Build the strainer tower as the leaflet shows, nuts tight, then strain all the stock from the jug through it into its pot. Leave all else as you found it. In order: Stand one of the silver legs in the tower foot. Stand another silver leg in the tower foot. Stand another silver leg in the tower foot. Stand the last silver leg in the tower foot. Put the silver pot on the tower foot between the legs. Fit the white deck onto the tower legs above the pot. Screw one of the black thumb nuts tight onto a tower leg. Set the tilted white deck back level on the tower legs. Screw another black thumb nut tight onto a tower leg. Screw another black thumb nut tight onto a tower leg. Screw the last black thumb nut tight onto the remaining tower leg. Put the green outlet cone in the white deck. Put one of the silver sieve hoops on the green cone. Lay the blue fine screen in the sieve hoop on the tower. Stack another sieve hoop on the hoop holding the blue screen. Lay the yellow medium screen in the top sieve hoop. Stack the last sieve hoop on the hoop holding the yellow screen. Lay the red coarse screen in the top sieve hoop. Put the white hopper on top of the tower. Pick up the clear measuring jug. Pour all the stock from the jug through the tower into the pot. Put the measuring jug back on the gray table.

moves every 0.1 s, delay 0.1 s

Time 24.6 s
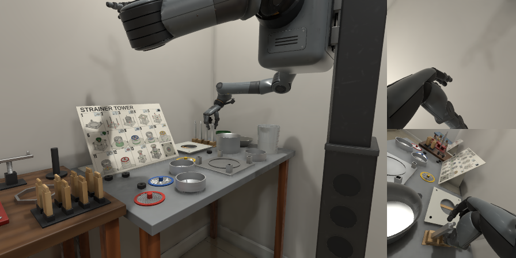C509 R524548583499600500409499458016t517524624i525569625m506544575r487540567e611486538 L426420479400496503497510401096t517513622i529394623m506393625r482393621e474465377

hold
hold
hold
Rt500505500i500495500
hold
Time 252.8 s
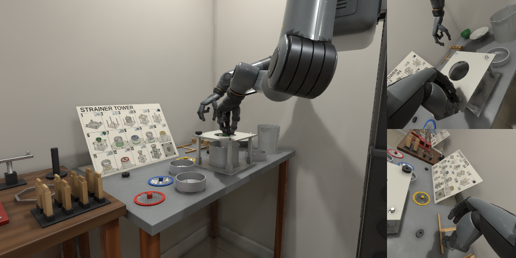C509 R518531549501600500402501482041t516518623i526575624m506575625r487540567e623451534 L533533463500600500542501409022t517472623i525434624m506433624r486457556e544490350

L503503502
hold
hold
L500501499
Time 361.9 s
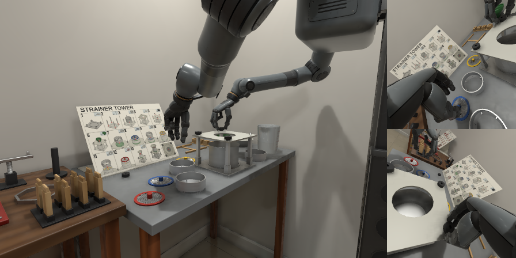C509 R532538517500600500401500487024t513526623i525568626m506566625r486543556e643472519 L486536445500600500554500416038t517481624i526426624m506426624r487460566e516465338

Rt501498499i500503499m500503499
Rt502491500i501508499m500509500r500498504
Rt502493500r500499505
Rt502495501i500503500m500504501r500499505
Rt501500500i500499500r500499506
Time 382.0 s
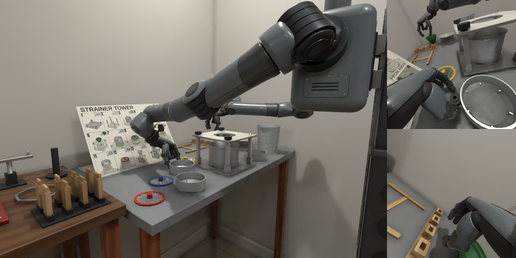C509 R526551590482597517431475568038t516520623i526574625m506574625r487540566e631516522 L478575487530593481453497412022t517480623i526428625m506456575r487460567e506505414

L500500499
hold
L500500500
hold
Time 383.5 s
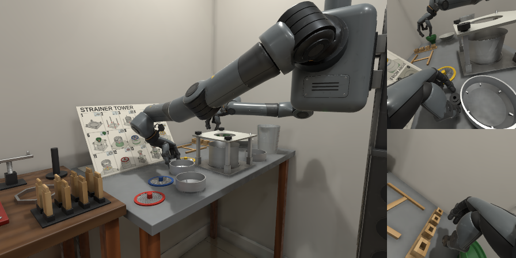C509 R526551590482597517431475568038t516520623i526574625m506574625r487540566e631516522 L478575487531593481453497412017t517476623i526431625m506456575r487460567e506505414

Lt500499500i500502500
Lt501496499i500505499m500500498r500500498
Lt501492498i499508497m500500497r500500497
Lt501490498i499510497
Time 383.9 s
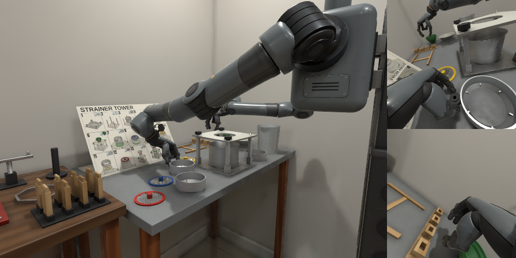C509 R526551590482597517431475568038t516520623i526574625m506574625r487540566e631516522 L478575487530593481453497412014t517475624i525433625m506456574r487460566e506505414

L500497499t501489498i499510497m500500497r500500497
L501491499m500500497r500500497
L501486500t502491498i500508498m500500497r500500497
L500483500t502495499i500505499m500500497r500500497
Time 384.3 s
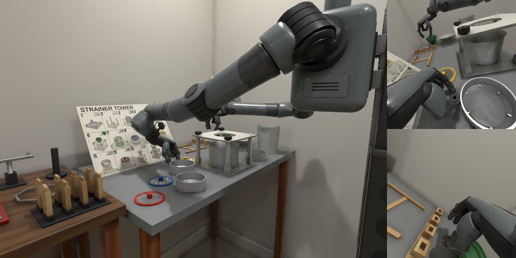C509 R526551590482597517431475568038t516520623i526574625m506574625r487540566e631516522 L478572486530593481453497412013t516474623i525434625m506456570r487460562e505506412

L500481500t502496499i500504499m500500497r500500497
L500477500r500499498
L503479497501500502500
L508486493503502504500r500499500
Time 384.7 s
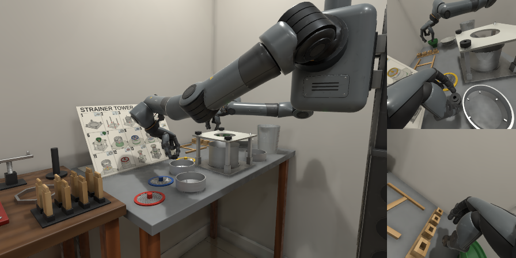C509 R526551590482597517431475568038t516520623i526574625m506574625r487540566e631516522 L478563487530594481454497411014t517475623i525433625m506456567r487459559e503506408

L511492489506504506500t501494499
L514492487508505508500
L516493486508505509500i500506499
L517495486509505509500t501494499
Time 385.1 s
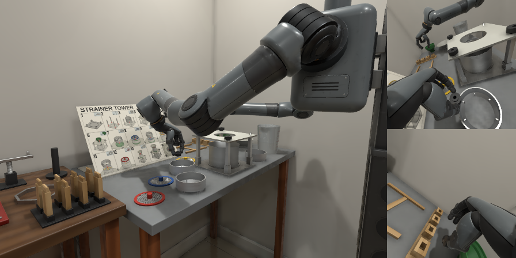C509 R526551590482597517431475568038t516520623i526574625m506574625r487540566e631516522 L482559482518598489449500414014t517475623i525433625m506456567r487459559e504513394

L517496486509506508500t501493499i499507499m500499499r500499499
L516497486509506508500i499507498m500499498
L516497486509505509500r500499498
L516498486509505508500t501495499i500505499r500500499
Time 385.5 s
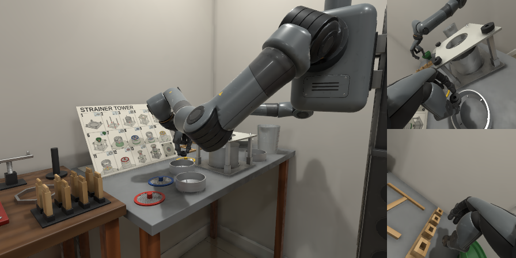C509 R526551590482597517431475568038t516520623i526574625m506574625r487540566e631516522 L488557476504600502442504418014t516475624i525434625m506455566r487458558e507520380

L516499486510505507500m500501501r500501501
L515500485510505508500
L515500485510506508500m500500502
L515500486510506508500
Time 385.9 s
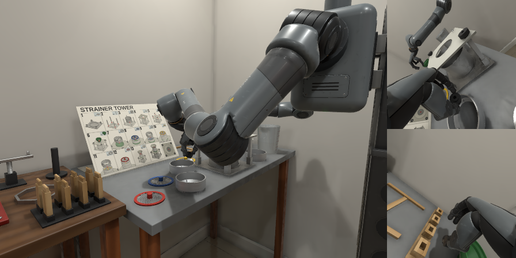C509 R526551590482597517431475568038t516520623i526574625m506574625r487540566e631516522 L494556470491598517436508424014t516474623i525433625m506456566r487458559e513524366

L516501485510505507500
L516503485511505507500
L515504485511505507500
L515504485511505506500
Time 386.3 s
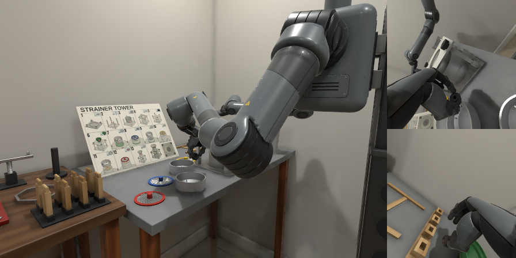C509 R526551590482597517431475568038t516520623i526574625m506574625r487540566e631516522 L501557464482592534429511431014t517474623i525433625m506455567r487459559e521525354

L515504486511505506500
L515505486511505506500
L514506485511505506500
L514508485511505506500
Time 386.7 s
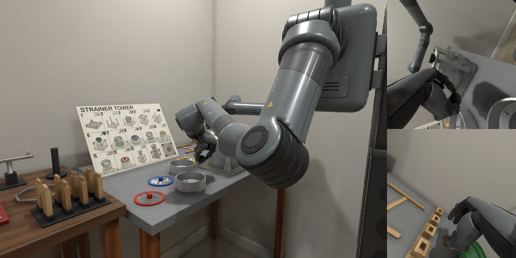C509 R526551590482597517431475568038t516520623i526574625m506574625r487540566e631516522 L507558458476583550423515438014t517474623i525433625m506455567r487459559e531525342

L514508486512505506500
L513508487511505505500
L512509488510505504500
L510510489509504504500
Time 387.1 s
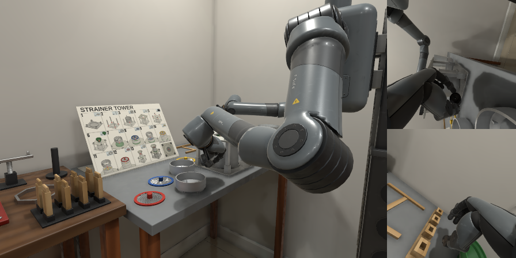C509 R526551590482597517431475568038t516520623i526574625m506574625r487540566e631516522 L512561452473571565417517447014t517474623i525433625m506455567r487459559e541523332

L509511491507503503500
L509511491507503503500
L508510492507503503500
L507509492507503502500
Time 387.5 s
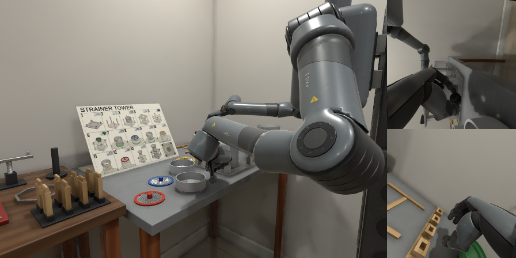C509 R526551590482597517431475568038t516520623i526574625m506574625r487540566e631516522 L516566448472562573414518453014t517474623i525433625m506455567r487459559e548521328

L505507495505502502500
L503503498502501501500
hold
hold
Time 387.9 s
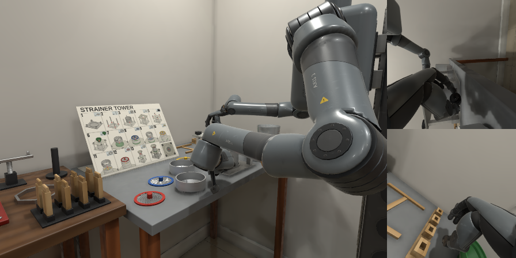C509 R526551590482597517431475568038t516520623i526574625m506574625r487540566e631516522 L518568446473557578412518456014t517474623i525433625m506455567r487459559e552521327

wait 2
L500501500
L500503500
L500505500
L500505500
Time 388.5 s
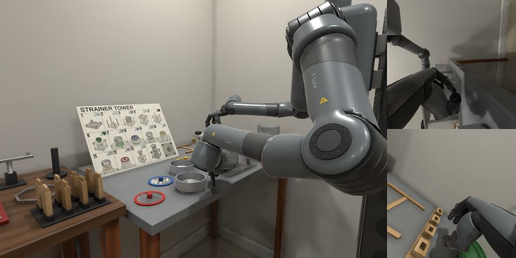C509 R526551590482597517431475568038t516520623i526574625m506574625r487540566e631516522 L518569446473557577412518456014t517474623i525433625m506455567r487459559e552522327

L500504500
L500504500
L500505500
L500505500
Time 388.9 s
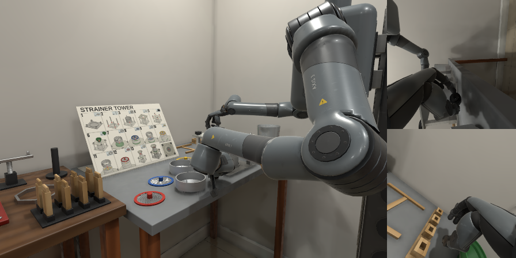C509 R526551590482597517431475568038t516520623i526574625m506574625r487540566e631516522 L518571446473557577412518456014t517474623i525433625m506455567r487459559e552522327

L500505500
L500506500
L500499500t503495499i500506498r500500501
Lt503494499i499507498m500500499r500499500
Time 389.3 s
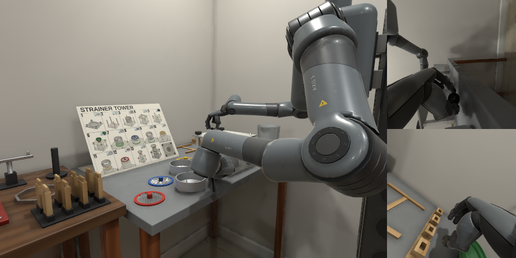C509 R526551590482597518431475568038t516520623i526574625m506574625r487540566e631516522 L518573446473557577412518456014t516474623i525433625m506455567r487459559e552523328

Li499506498
Lr500500499
hold
hold
Lt500495499i499504499
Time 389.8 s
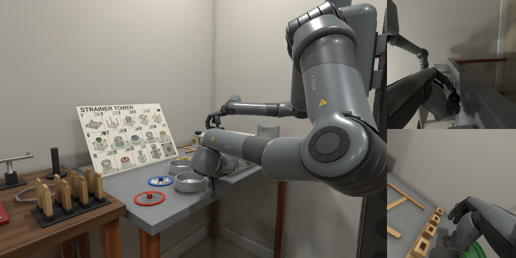C509 R526551590482597517431475568038t516520623i526574625m506574625r487540566e631516522 L518572446473557577412518456014t518475623i525434625m506455566r487458559e552523328

L500499500r500500501
Lm500500501
hold
hold
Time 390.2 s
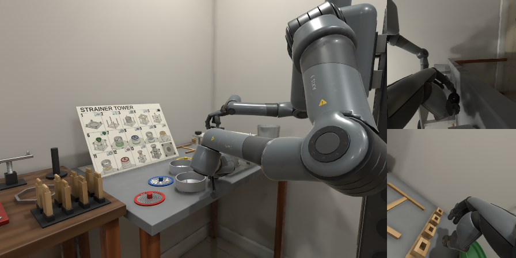C509 R526551590482597517431475568038t516520623i526574625m506574625r487540566e631516522 L518572446473557577412518456014t517475623i525433625m506455567r487458560e552522328

L500501500
L500503500
L500503500
L500502500
hold
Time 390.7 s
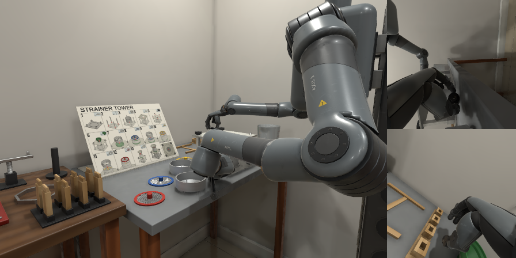C509 R526551590482597517431475568038t516520623i526574625m506574625r487540566e631516522 L518573446473557577412518456014t517475623i525433625m506455567r487458560e552523328

L500501500
hold
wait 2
Lt501498500i500502500
Lt500501500i500501500
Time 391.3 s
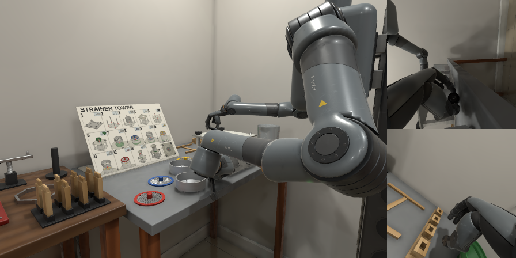C509 R526551590482597517431475568038t516520623i526574625m506574625r487540566e631516522 L518573446473557577412518456014t517474623i525433625m506455567r487458560e552523328

Li500499500
Lt500502500i500498500
Lt500502500i500497500
Lt500503500i500497500
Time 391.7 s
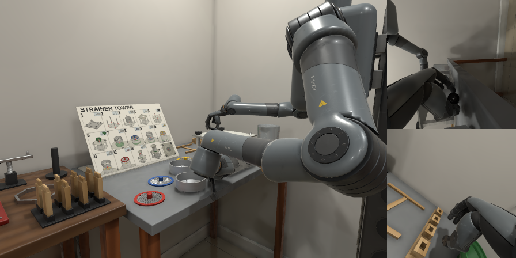C509 R526551590482597517431475568038t516520623i526574625m506574625r487540566e631516522 L518573446473557577412518456016t516476623i525432625m506455567r487458560e552523328

Lt500503500i500497500m500501503r500501503
Lm500501505r500501505
Lm500500505r500501505
Li500499500m500500504r500501504
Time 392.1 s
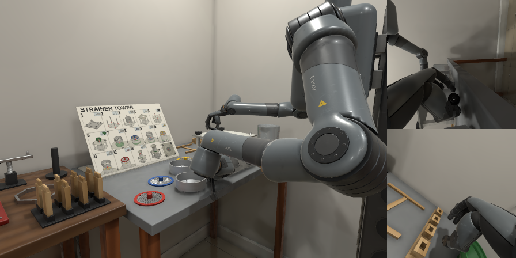C509 R526551590482597517431475568038t516520623i526574625m506574625r487540566e631516522 L518573446473557577412518456020t516479623i526429625m506456570r487459562e552523328

L500500500499500500500m500500503
L500499500496500498500
L499499501492500497500r500500501
L498499501488500496500
